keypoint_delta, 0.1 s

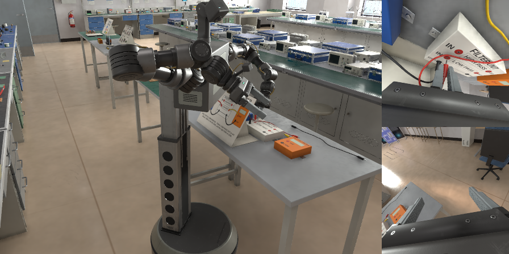R 244 380 984, 79 57 -21, -30 6 -95, 110. L 406 753 1806, -40 74 -55, 81 0 -59, 11. Base. Camera 838, 0 42 91, 100 1 0

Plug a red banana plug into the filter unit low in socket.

R500500500 L500496500491501507509501494 B500500500
